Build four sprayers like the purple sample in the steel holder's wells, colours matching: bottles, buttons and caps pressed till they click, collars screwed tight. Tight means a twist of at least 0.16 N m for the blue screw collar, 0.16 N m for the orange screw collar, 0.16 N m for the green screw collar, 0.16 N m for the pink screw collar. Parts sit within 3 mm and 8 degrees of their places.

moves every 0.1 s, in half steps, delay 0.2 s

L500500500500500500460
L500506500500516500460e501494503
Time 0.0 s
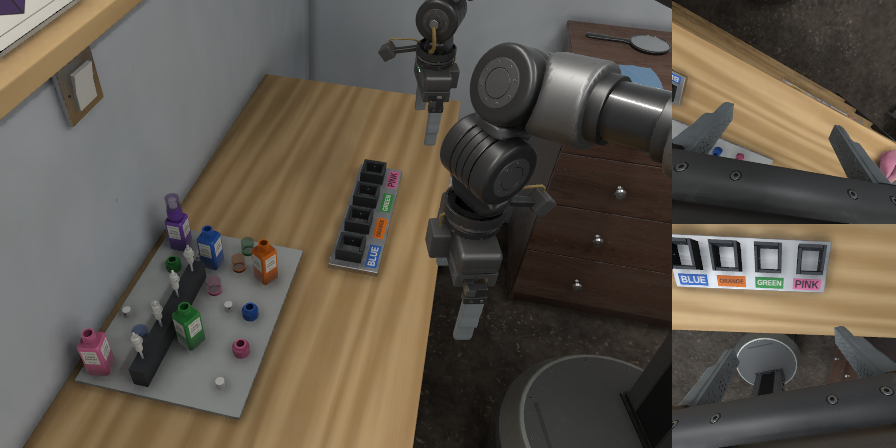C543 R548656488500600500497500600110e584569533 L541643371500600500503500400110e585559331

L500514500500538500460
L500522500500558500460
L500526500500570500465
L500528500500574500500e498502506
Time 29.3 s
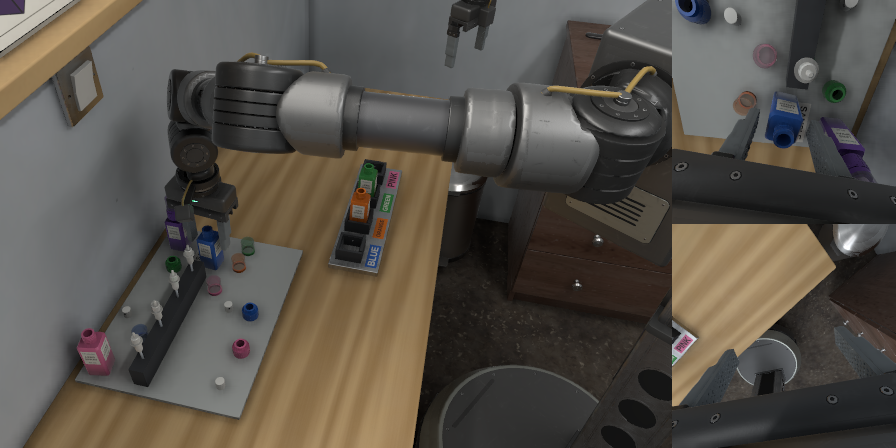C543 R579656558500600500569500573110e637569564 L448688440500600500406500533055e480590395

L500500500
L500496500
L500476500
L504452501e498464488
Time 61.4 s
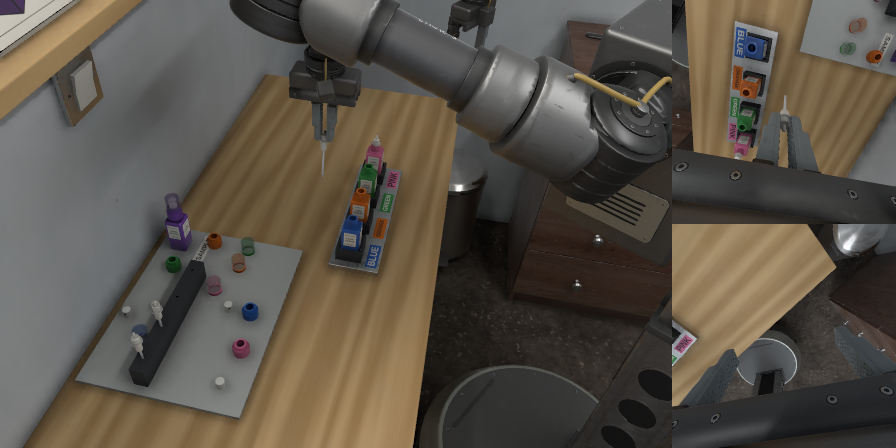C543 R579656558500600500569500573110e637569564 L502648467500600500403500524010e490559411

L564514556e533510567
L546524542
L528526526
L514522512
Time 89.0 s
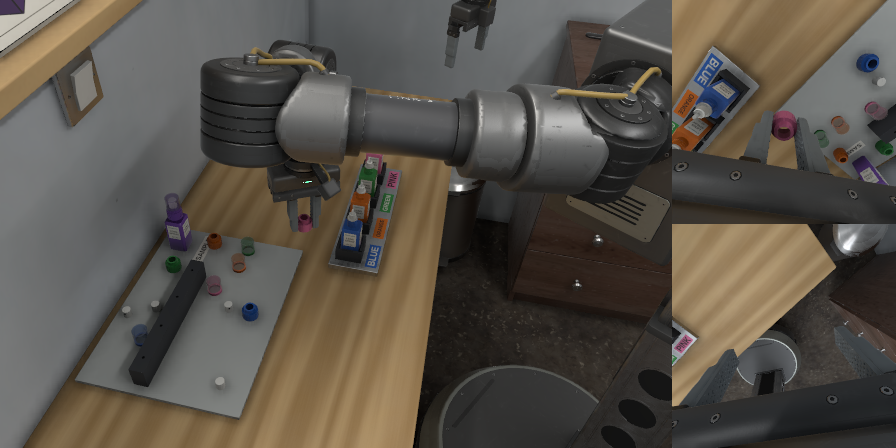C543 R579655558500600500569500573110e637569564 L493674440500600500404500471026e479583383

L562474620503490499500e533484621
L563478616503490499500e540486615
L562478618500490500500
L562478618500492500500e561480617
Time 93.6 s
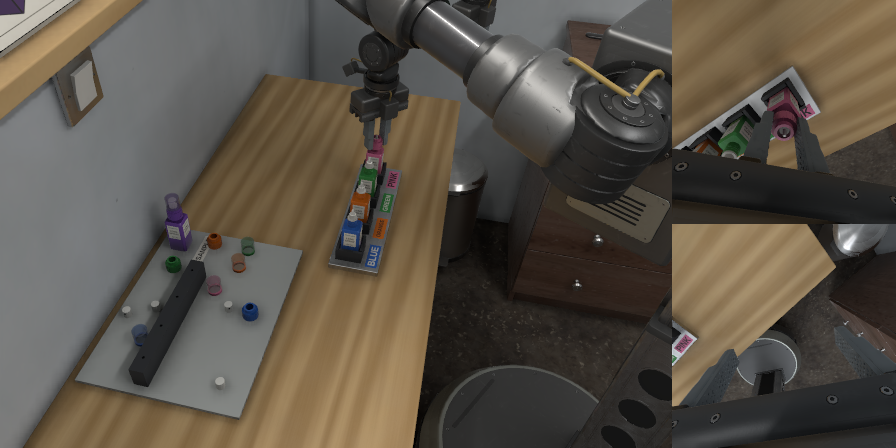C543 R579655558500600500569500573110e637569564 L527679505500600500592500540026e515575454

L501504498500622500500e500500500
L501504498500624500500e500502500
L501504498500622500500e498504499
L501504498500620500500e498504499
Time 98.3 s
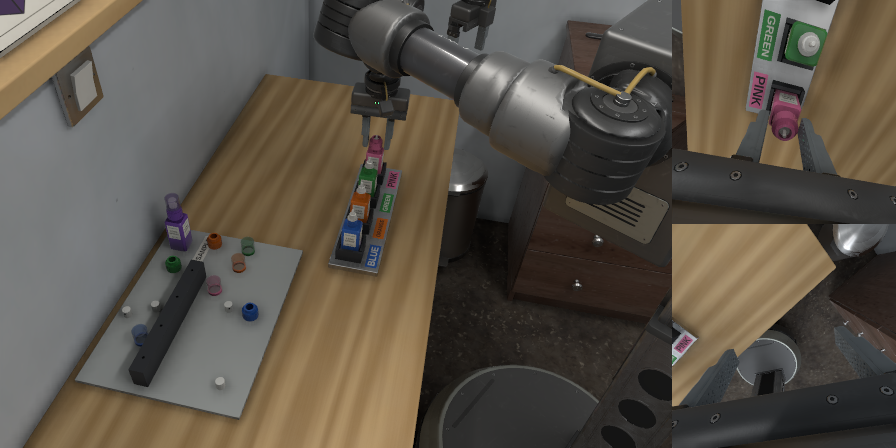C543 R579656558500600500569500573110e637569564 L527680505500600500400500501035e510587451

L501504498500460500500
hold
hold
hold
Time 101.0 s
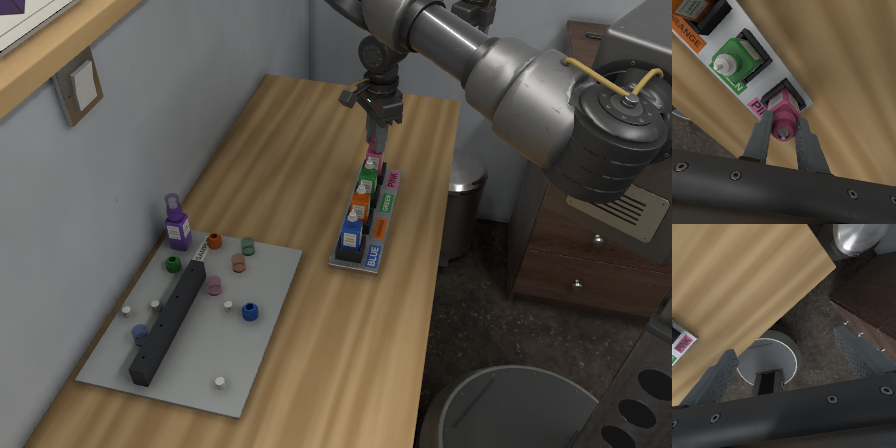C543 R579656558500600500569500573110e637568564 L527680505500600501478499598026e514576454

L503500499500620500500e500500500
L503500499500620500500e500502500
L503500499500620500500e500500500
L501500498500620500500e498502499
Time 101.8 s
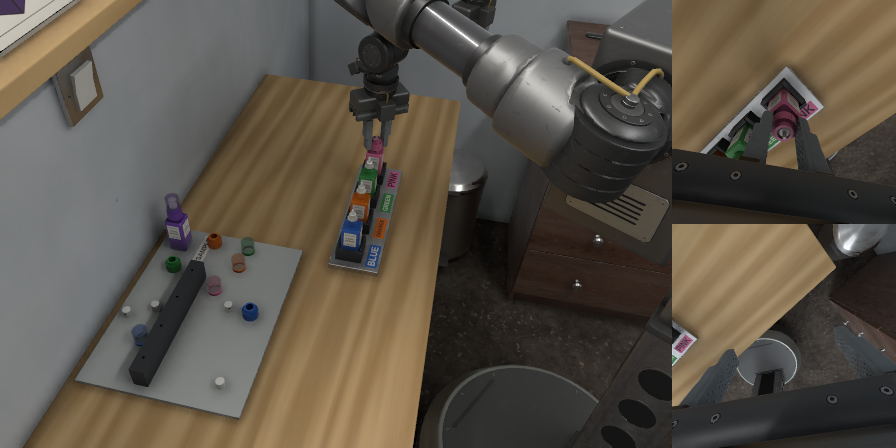C543 R579656558500600500569500572110e637568564 L527680505500600500599500512026e515576454

L501500496500620500500e500500500
L501500496500620500500e498504499
L499500497500618500500e498504499
L499500497500620500500e498502499
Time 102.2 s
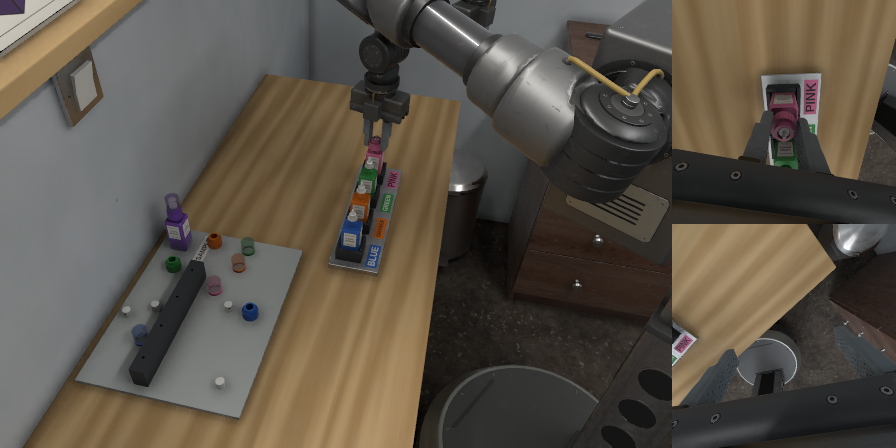C543 R579656558500600500569500572110e637568564 L527680505500600500582500443026e515575454

L499500497500620500500e500500500
L499500497500620500500
L499500497500604500500
L499500497499562502500
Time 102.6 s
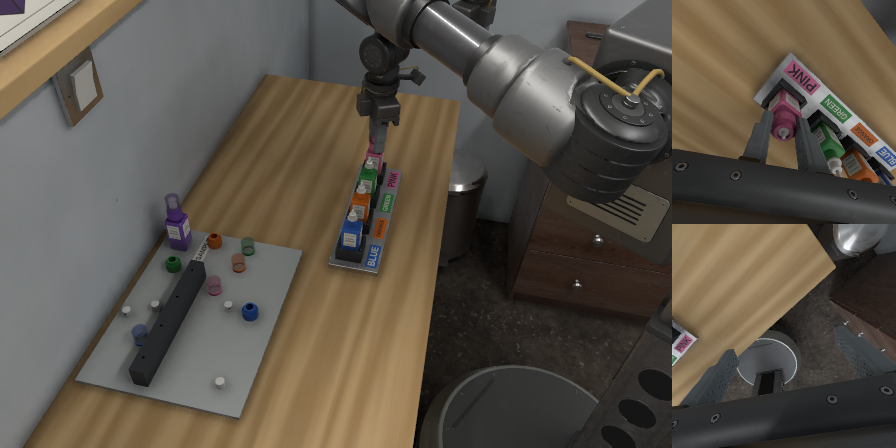C543 R579656558500600500569500573110e637568564 L527680505500600500514500401026e515576454

hold
hold
hold
L498500499498500499510
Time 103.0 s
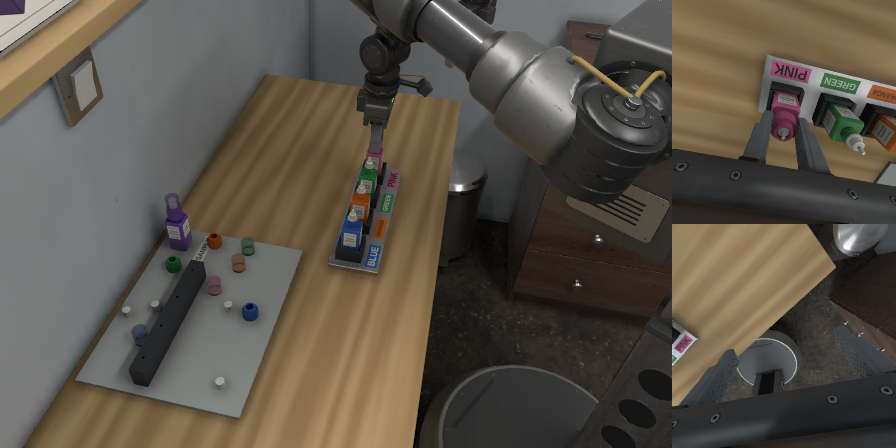C543 R579656558500600500569500573110e637568564 L527680505500600500476500403026e516573455

L498500499498500499508
hold
hold
L502500501500482500500
L502500501500440500500
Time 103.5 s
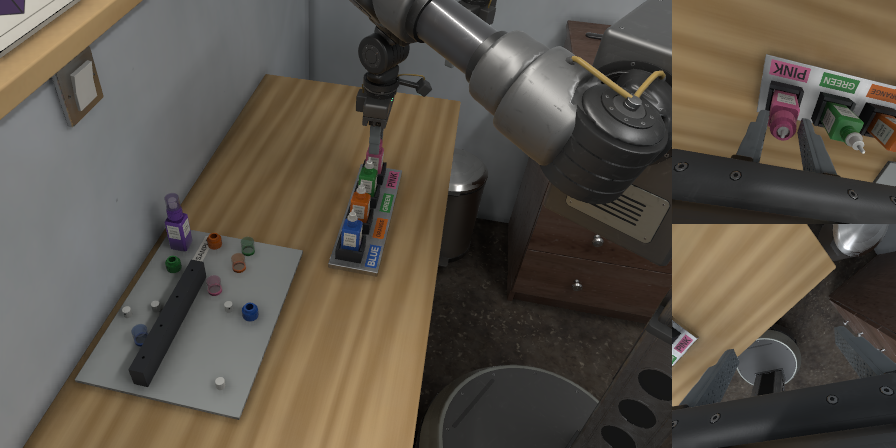C543 R579656558500600500569500573110e637568564 L527680504500600500476500403034e516573455

L500500500500402500500
L500500500500382500500
L500500500500378500500
L500500500500380500500
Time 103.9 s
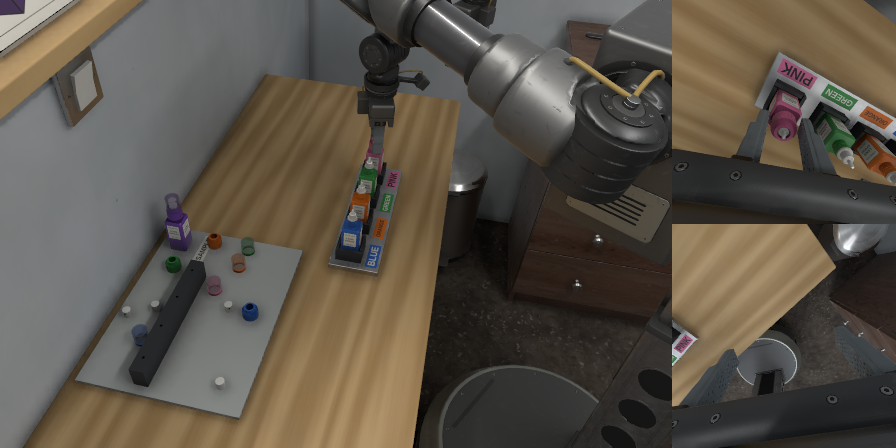C543 R579656558500600500569500573110e637568564 L527680505500600500512500401034e515576454

L500500500500380500500
L501500498500382500500
L499500497500380500500
L498500499499378502500
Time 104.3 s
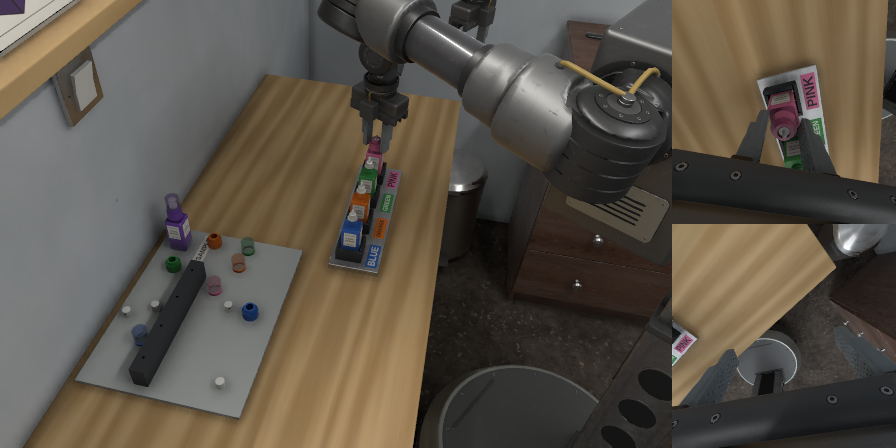C543 R579656558500600500569500573110e637568564 L527680505500600500582500443034e511582452

L500500500500380500500e500514500
Re499504502 L500500500500382500500e501502498
L500500500500380500500e502494501
L501502498500380500500e500498500
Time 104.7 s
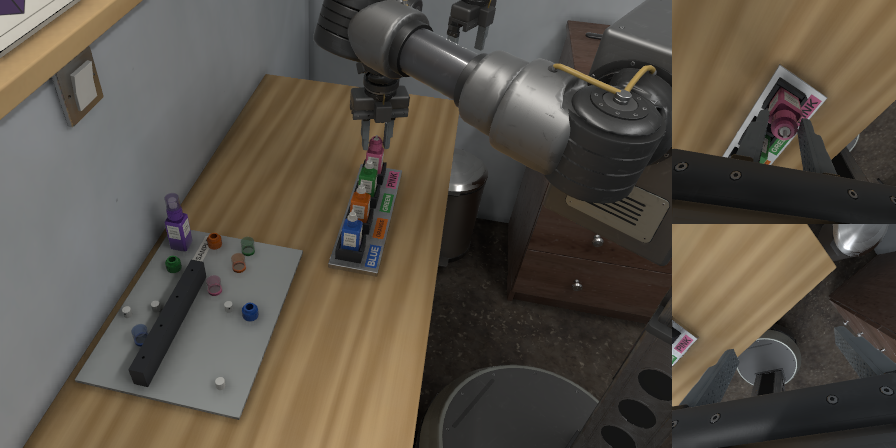C543 R579656558500600500569500573110e637568564 L527680504500600500598500522034e510588451

L499496502500380500500
L501500498500380500500e500498500
L501502498500380500500
L500498500500380500500e500498500
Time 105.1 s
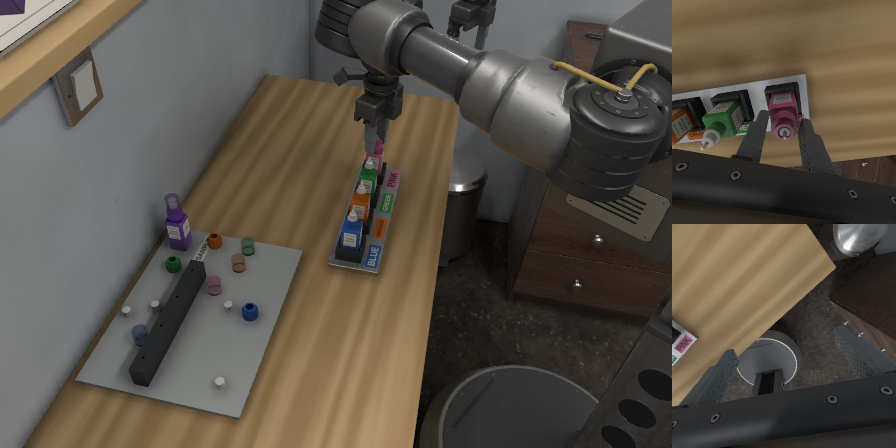C543 R579655558500600500569500573110e637569564 L527680505500600500550500587034e510587451

L500500500500380500500e500504500
L500498500500380500500e502498501
L501500498500380500500e502498501
L501498498500380500500e500498500
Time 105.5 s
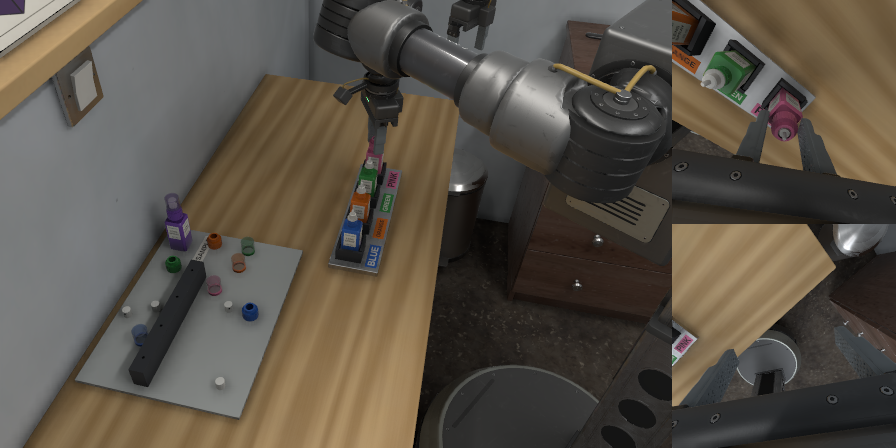C543 R579656558500600500569500573110e637569564 L527681505500600500459500591034e510588451

L501500498500380500500e502498501
L500500500501380498500e498498499
L500500500501380498500e499498497
L500500500500380500500
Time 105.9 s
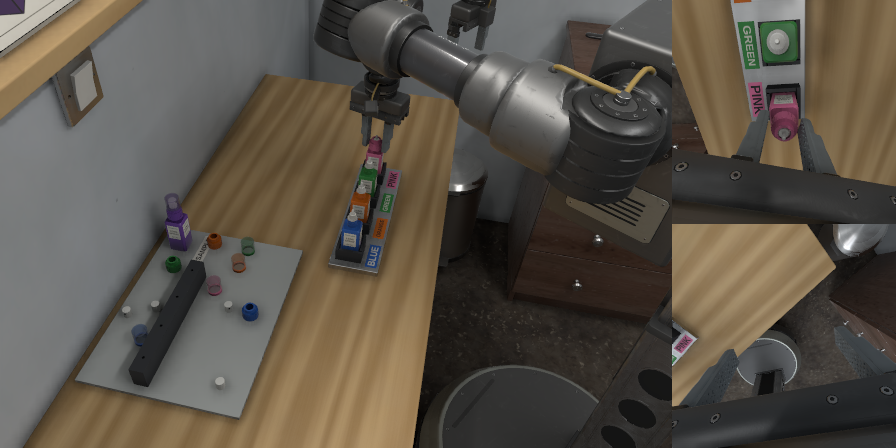C543 R579656558500600500569500573110e637569564 L527680504499600500409500541034e510587451

L501500498500398500500
L500498500500438500500
hold
hold
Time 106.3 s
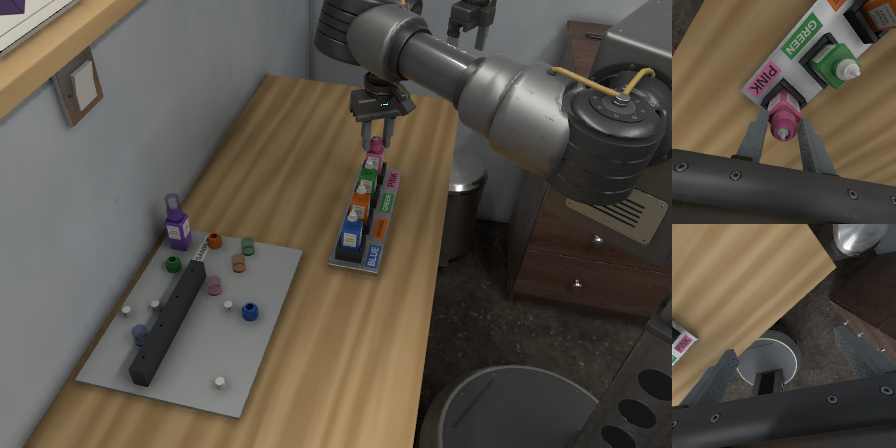C543 R579656558500600500569500573110e637569564 L527680504500600500407500463034e509589451

hold
L502500501500500500482
hold
hold
hold
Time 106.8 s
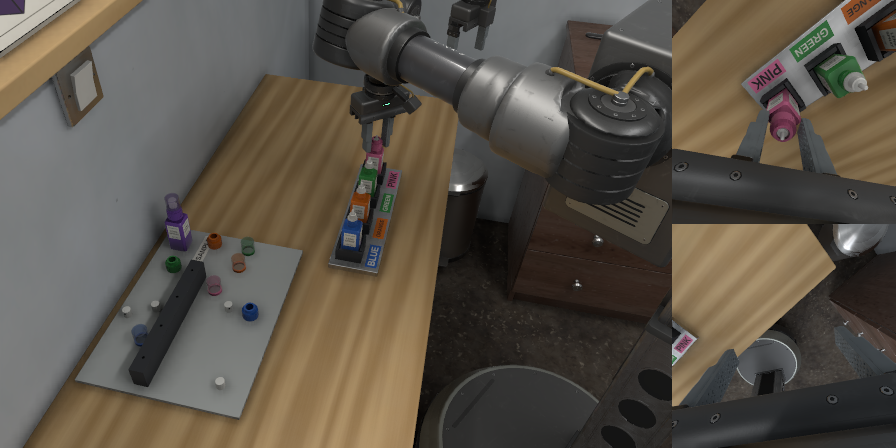C543 R579656558500600500569500573110e637569564 L527681504500600500411500454034e509590451

hold
hold
L500498500500518500500e501486503
L500498500500556500500
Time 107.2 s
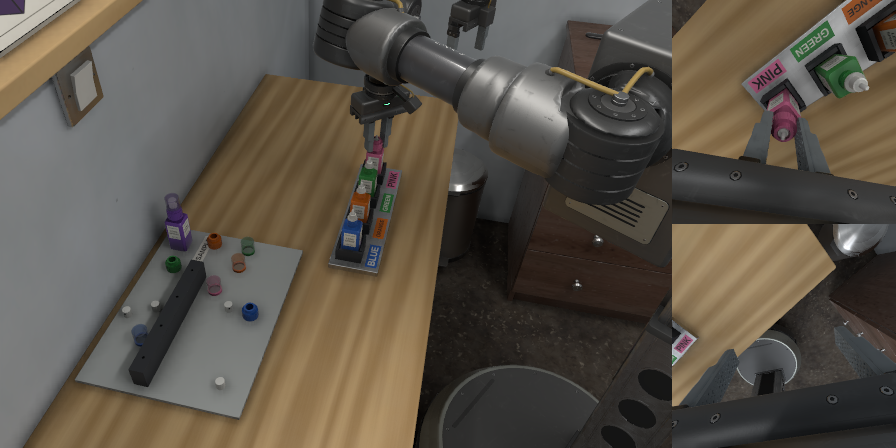C543 R579656558500600500569500573110e637569564 L527681504500600500411500454026e509590451

L500500500500592500500
L500500500500610500500
L500500500500614500500e509470506
L500500500500612500500
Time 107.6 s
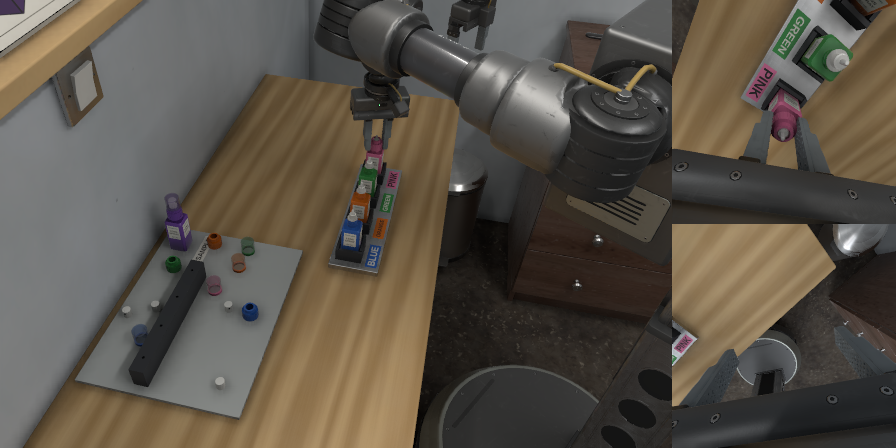C543 R579656558500600500569500573110e637569564 L527681504500600500400500506026e510586451

L500500500500610500500
L500500500500612500500
L500500500500612500500e514470508
L502500501500612500500
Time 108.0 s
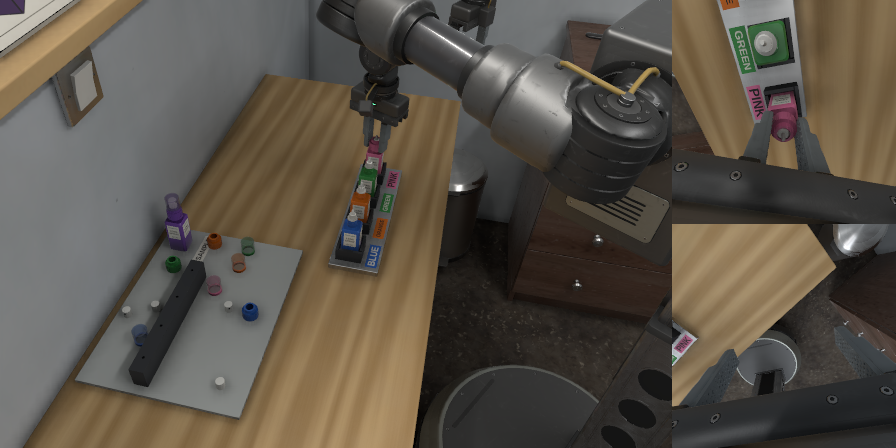C543 R579656558500600500569500573110e637569564 L527681504500600500426500567026e511582452

L503498499499612502500
L503498499499612502500e510486506
L503500499497612501500e505500504
L503500499498612499500e498506499
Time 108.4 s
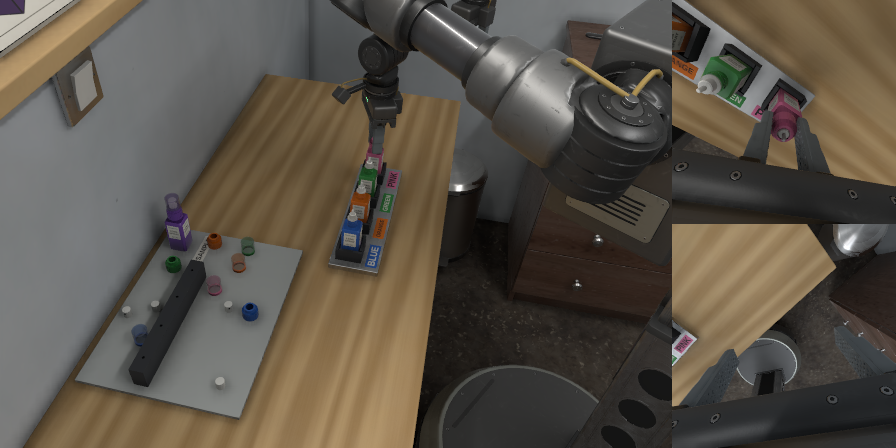C543 R579656558500600500569500573110e637569564 L527681505500600501495499600026e514576454

L503500499500612500500e500500500
L501500498500612500500e498504499
L501500498499612502500
L501500496499612502500e502498501
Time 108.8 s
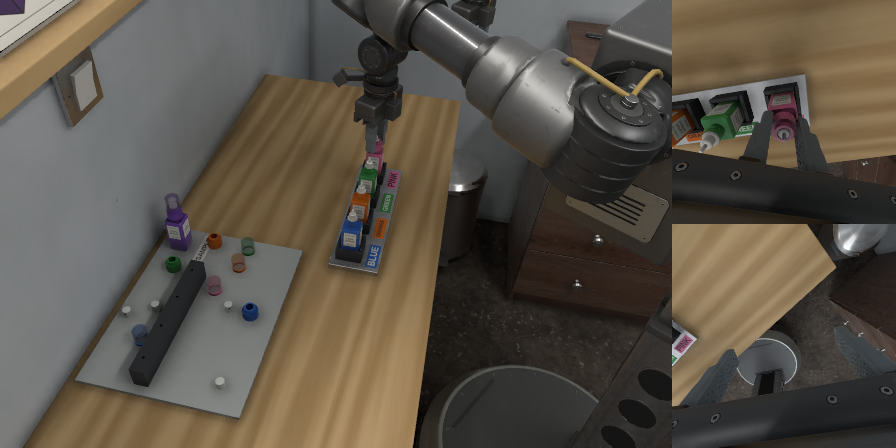C543 R579656558500600500569500573110e637569564 L527681505500600501566499575026e514576454

L501500496499612502500e500500500
L501500496499612502500e500500500
L501500496499612502500e500500500
L501500496499612502500e500502500
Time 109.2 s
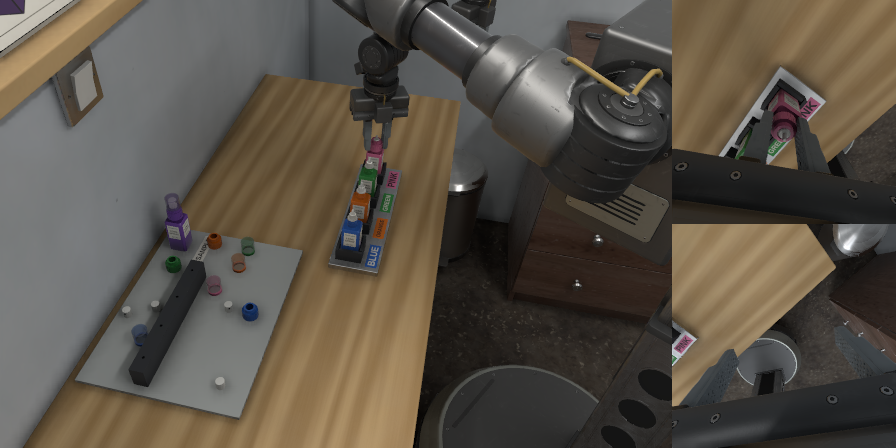C543 R579656558500600500569500572110e637569564 L527681505500600500600500497026e515576454

L500500496499612502500e500500500
L499500497499612502500e500500500
L499500497499608502500e500500500
L499500497502596501500e498502499
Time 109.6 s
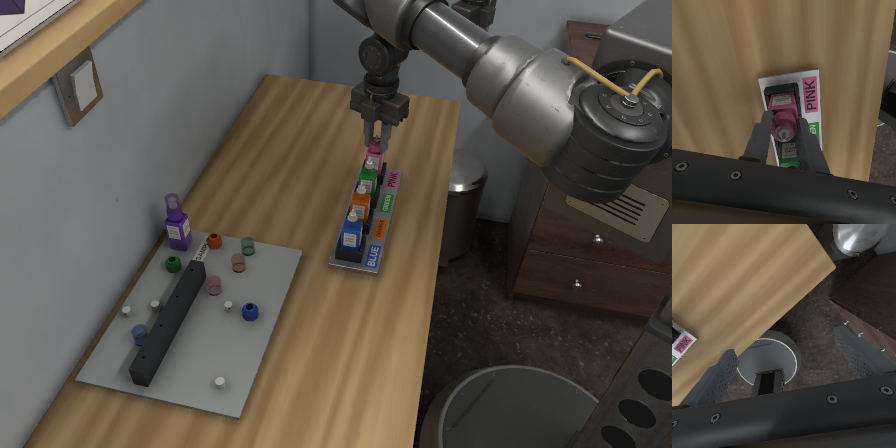C543 R579656558500600500569500572110e637569564 L527681505500600500569500428026e515576454

L499500497502580501500
L499498497502562501500
L499498497502542501500
L499498497500522500500
